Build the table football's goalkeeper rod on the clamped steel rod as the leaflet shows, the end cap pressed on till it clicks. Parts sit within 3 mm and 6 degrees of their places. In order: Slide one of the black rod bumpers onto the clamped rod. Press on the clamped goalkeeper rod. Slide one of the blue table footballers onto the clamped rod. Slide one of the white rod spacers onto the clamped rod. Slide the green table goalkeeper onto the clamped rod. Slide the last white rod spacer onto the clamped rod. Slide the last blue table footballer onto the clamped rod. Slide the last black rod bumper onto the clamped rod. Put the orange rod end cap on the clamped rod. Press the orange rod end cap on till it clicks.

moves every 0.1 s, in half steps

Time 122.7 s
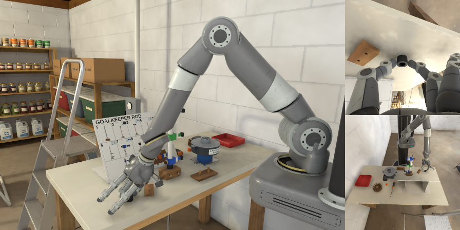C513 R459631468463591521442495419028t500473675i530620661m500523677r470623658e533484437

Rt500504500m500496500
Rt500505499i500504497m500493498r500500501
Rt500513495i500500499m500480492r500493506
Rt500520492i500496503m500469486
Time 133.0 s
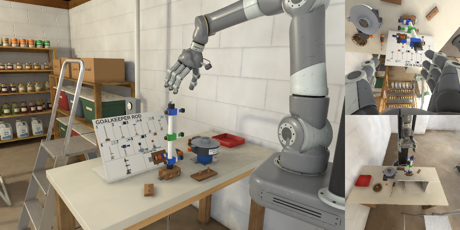C513 R511530535470592523431495428114t500427677i530564678m500563678r470565678e593457440

R519514571494504494500t500508499i500488500m500488500r500488500
R514526569494504494500t500508499i500488500m500488500r500488500
R510532567496506494500t500509500i500488500m500488500r500488500
R509538565498506495500t500510500i500488500m500488500r500488500
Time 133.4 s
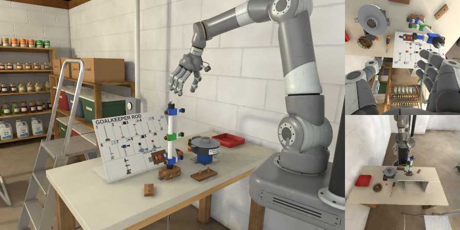C513 R514536550475595520428495431090t500436676i530550678m500548678r470550678e589460455

R507544562498504495500t500511500i500488500m500488500r500488500
R508548560498504495500t500512500i500488500m500488500r500488500e490526564
R509550558496504494500t500511500i500495500m500495500r500495500e490528564
R509554557496506494500t500512500i500495500m500495500r500495500
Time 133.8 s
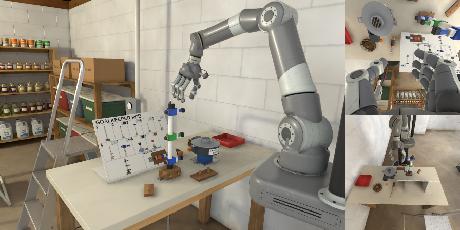C513 R516547563480596517425496433066t500448676i530539678m500537678r470539678e586466469

R506558555498506495500t500512500i500496500r500496500
R506560555498504495500t500512500m500498500
R506560553497504497500t500502500m500498500
R507562551497504497500t500508498i500494499m500495499r500494499
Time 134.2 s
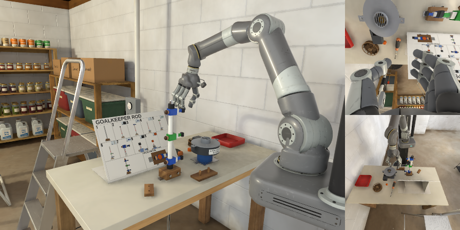C513 R517561575484598515423497436053t500458676i530535678m500535678r470535678e582474482

R505562551498504495500t500502500i500499500m500499500r500499500
R505558551496506494500t500509498i500496499m500497499r500496499
R506556553495506496500t500502500i500503500m500502500r500502500
R508554554497504497500
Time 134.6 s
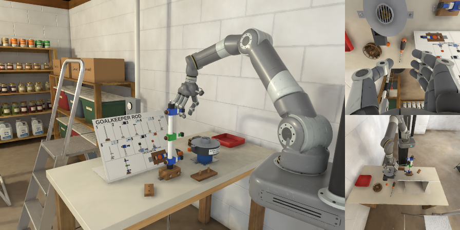C513 R518574587488599511420497439046t500464675i530533678m500533677r470533678e577485495

R509554552497504497500m500503501
R508554550498504495500t500499501
R504556548496504494500
R497562544495504496500
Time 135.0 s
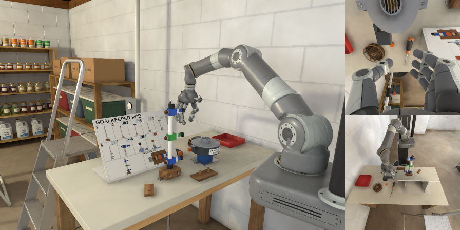C513 R520586598492599508419498442049t500463676i530535678m500535678r470534678e573499505

R493568536497506497500
R485568524497506497500
R479568516497504497500
R480568514497504497500
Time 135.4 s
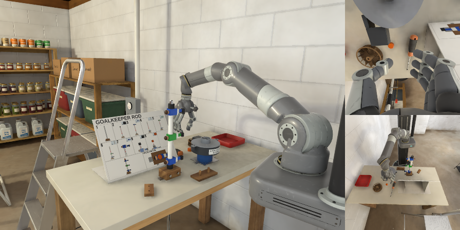C513 R516601603495600504416498445049t500463676i530535678m500535678r470534678e567515513

R483566513499504497500
R485554512
R491540512
R497526509500500500500
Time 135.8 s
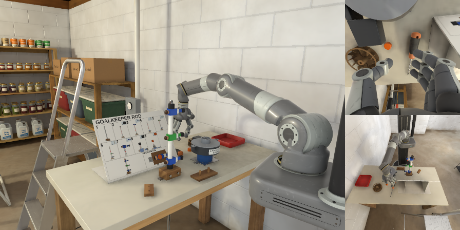C513 R514612605496600504416499446049t500463676i530535678m500535678r470534678e562528516

R498518506
R499512504
R499506502
hold
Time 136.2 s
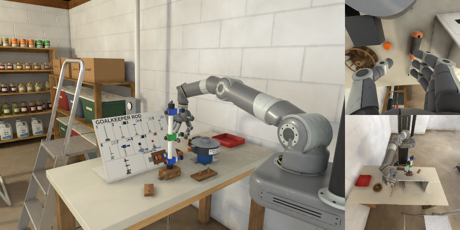C513 R514615606496600504416499446049t500463676i530535678m500535678r470534678e562532517

R500500500
hold
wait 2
R515500501500494500500t500505500i500496500m500495500r500496500
R528498504500486500500
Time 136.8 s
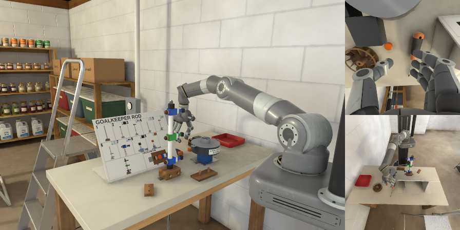C513 R516615606496600504417499444045t500465676i530533678m500533678r470533678e562531517

R540496506500480500500i500496500
R547498506500478500500t500505499m500497499
R547502504500476500500t500501500m500499500
R545506505500478500500t500504499i500498500m500497499r500498500
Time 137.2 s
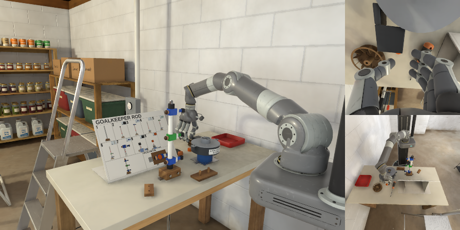C513 R526615607496600503428499430038t500469675i530531678m500530678r470530678e569525518

R528522504500486500500t500499500i500499500m500501500r500500501
R514536503500492500500m500501500
R504538501
R500532500t500499501
